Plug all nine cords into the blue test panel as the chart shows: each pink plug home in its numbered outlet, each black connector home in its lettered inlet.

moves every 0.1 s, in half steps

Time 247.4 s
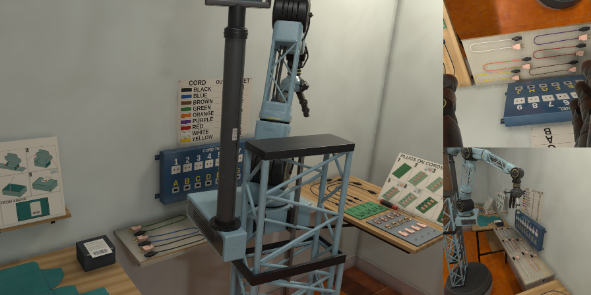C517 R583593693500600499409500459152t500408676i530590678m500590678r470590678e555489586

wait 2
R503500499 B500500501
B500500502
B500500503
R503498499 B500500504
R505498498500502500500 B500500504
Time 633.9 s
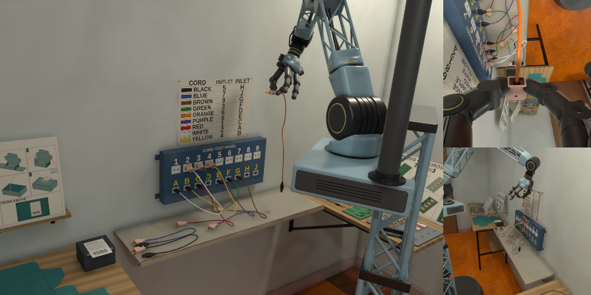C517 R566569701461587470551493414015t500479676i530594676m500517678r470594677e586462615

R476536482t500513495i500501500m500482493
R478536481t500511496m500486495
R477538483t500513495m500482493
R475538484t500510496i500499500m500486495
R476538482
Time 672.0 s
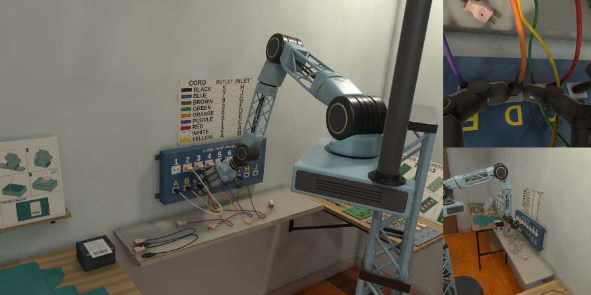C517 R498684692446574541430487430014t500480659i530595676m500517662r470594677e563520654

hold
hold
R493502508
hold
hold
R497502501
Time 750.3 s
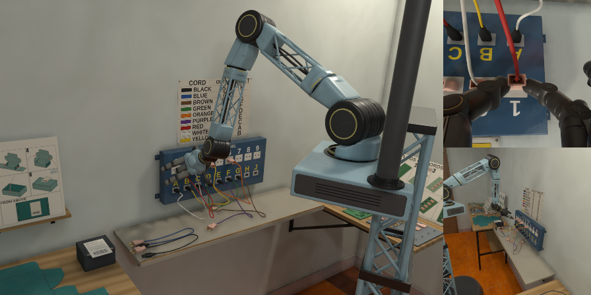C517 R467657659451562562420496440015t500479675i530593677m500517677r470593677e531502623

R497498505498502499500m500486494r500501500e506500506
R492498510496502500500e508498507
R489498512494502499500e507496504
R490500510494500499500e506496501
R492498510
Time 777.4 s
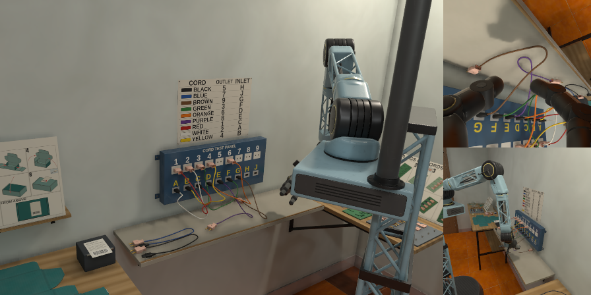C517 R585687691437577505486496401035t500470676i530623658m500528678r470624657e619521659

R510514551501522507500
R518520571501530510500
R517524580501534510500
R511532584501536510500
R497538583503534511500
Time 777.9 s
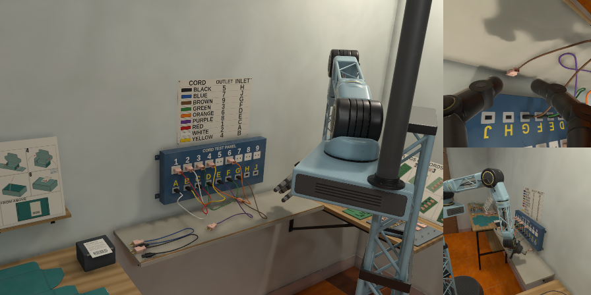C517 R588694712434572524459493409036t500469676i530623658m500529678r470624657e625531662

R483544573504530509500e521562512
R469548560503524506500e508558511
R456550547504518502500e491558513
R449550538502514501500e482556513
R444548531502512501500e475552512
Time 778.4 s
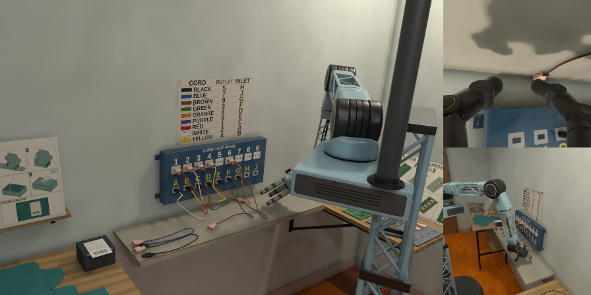C517 R578707726436568536445492417036t500469676i530623658m500529678r470624657e625548665

R443540525502510501500e472544510
R438528516e468530508
R434516507501504498500e468514505
R434508500
R437502495
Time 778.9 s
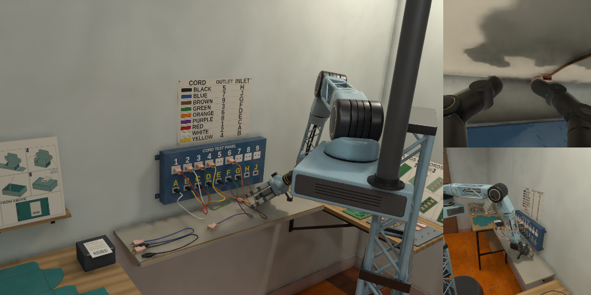C517 R561713729438568539441493419036t500469676i530623658m500529678r470624657e617555667

R437500495
R437502495
R437502495
R438500496
R446500495e472502501
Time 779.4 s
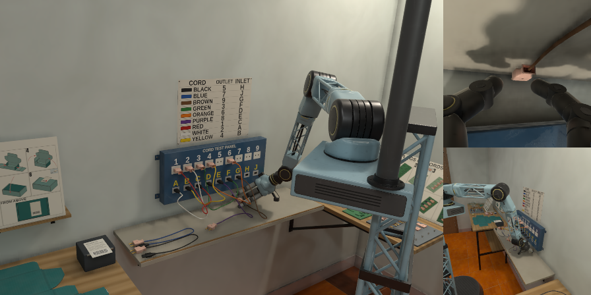C517 R544713728438568539441493419036t500469676i530623658m500529678r470624657e606556668

R455500495
R476500498
hold
hold
R500498500
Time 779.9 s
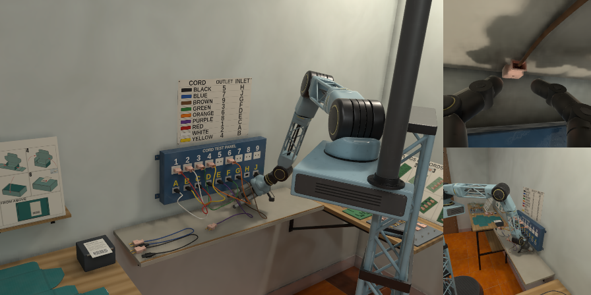C517 R540713728438568539441493420036t500469676i530623658m500529678r470624657e603556668

hold
hold
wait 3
R497512501503504499500
R495524502503508499500
R496526500
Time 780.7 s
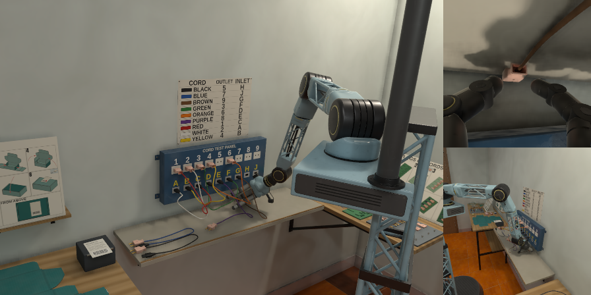C517 R539716728440568542439494421036t500469676i530623658m500529678r470624657e601558668

R498522499
hold
R500504500
Rt500503500m500497500
Rt500504500m500495500
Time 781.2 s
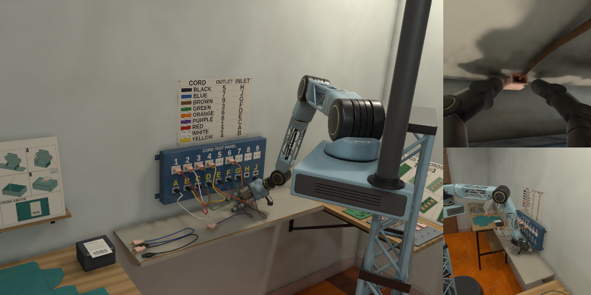C517 R539719728440568543438495422035t500470675i530623658m500528678r470624657e600561668

hold
R497502496500500500500t500504500m500495500
R497502496t500504500m500495500
Rt500504500m500495500
Rt500504500m500495500
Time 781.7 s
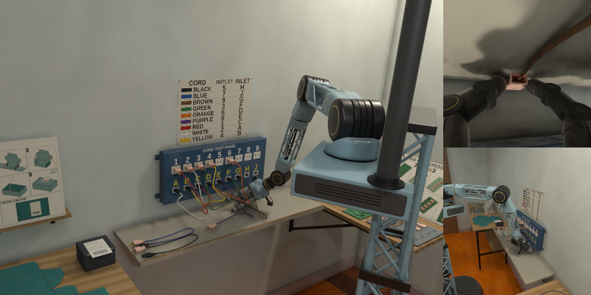C517 R539719728440568543438495422024t500474676i530623658m500521678r470624657e600561668

Rt500504500m500495500
Rt500501500m500499500
Rt500507498i500499500m500489496r500498502
Rt500515494i500496503m500477489r500496504
Rt500522490i500493506m500468483r500493506
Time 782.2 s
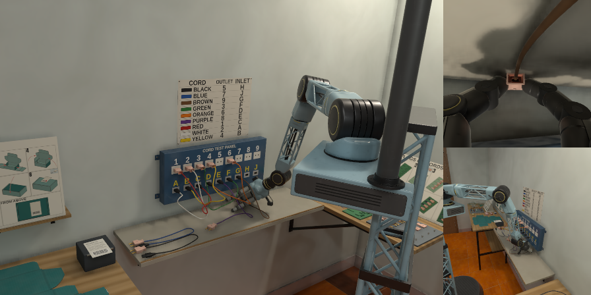C517 R539719728440568543438495422016t500477675i530620661m500516677r470623658e600561668

Rt500521491i500493506m500471485r500492506
Rt500522491i500492506m500471485r500492506
Ri500492506r500492506
Ri500492506m500470485r500492505
Ri500492506r500492505
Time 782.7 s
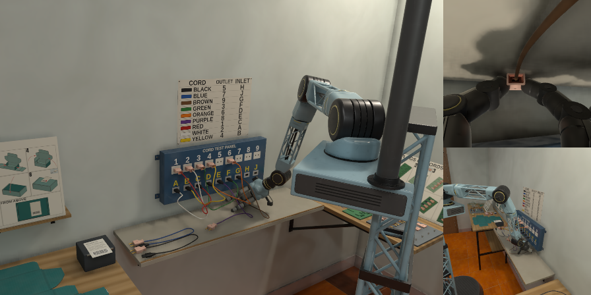C517 R539719728440568542438494421014t500478675i530616664m500515676r470612667e601561668

Rt500520492r500492505
Rr500492505
Ri500493505r500492504
R506496501r500492504
R513486498r500493504
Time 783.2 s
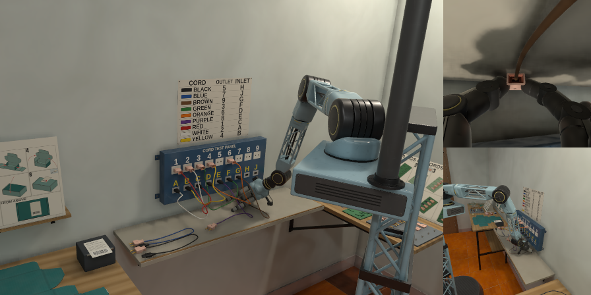C517 R539718728440568542438493422014t500478675i530613667m500515677r470600673e601560668

R523482495
R533482498
R540488502t500516494i500498501m500477490r500497501e530484499
R544490504t500510497i500497502m500485495r500496501e535490499
R544492504t500508498m500488496r500498501e530492499
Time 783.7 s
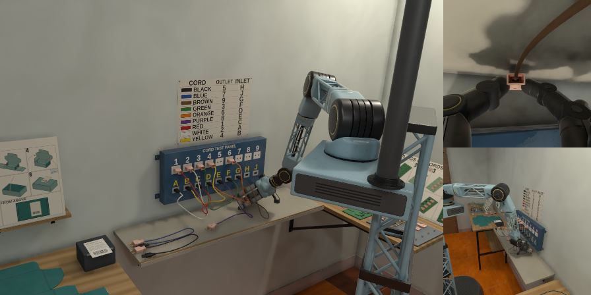C517 R548714727440568543438495422015t500478675i530607671m500516677r470593677e607556668

R539492503i500497501e526492498
R526494503t500509497i500501499m500487495r500501500e519494499
R512498502i500501499r500501499e512500500
Ri500497502
hold
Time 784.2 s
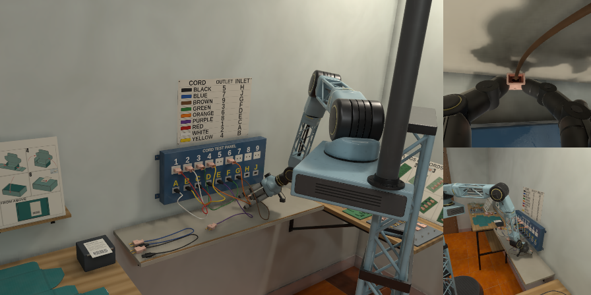C517 R554713728440568543438495422015t500477675i530606671m500516677r470593677e611555668

hold
R520498502498512499500i500499500
R538498505498526499500
R549496507498532499500t500511496m500485494
R550496509498534499500t500513495i500498501m500482492r500501500
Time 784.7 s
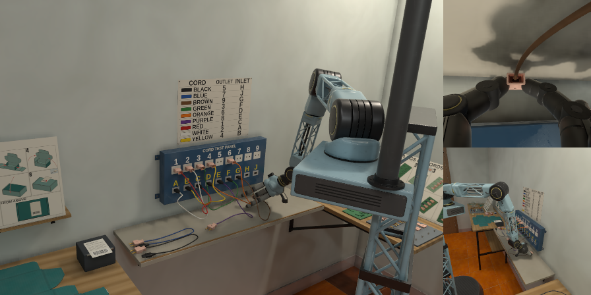C517 R561713729448569550427494432015t500477675i530602673m500516677r470594676e611553667

R549498511496534500500t500515494i500496502m500479490
R551498512496534500500t500517493m500475488
R549500515496534498500t500519492m500472487e487490499
R542502519496534498500t500521491i500498501m500470485
R538504523496536498500i500498501
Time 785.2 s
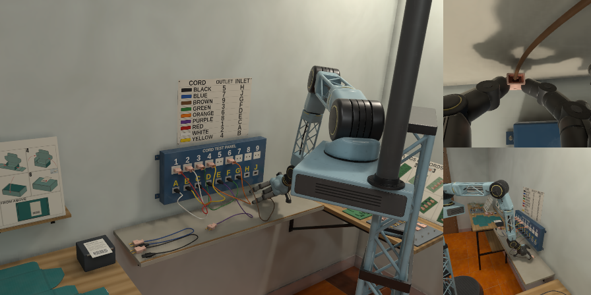C517 R575713733465571561409492458014t500478675i530598675m500515677r470595676e609550667

R536506527497536501500
R533508527497534501500
R531512526496532498500
R517518519496520498500
R505522507498510499500t500516494m500477490
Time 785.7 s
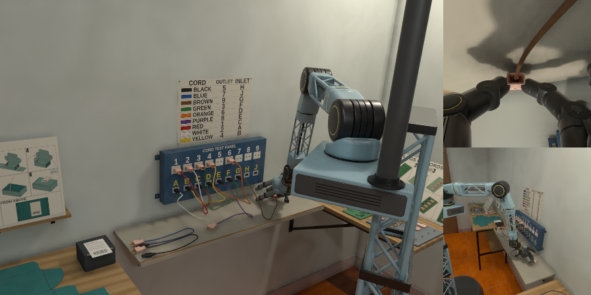C517 R583716740483573566402491485014t500478675i530597676m500515677r470595676e601552667

R503516504t500505498m500492497e495516502
Rt500499500m500500501e502508501
Rm500501500
Rt500499500
Rt500499500m500500499
